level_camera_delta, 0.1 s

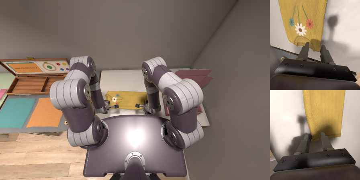R 81 816 279, -16 93 34, -6 -35 93, 41. L -222 820 287, -5 93 37, -15 36 -92, 40. Base. Head 0 62. Camera 1650, 0 88 47, 100 0 0

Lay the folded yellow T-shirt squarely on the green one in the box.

R497490503500486494500 L502492501496511504500 B500500500
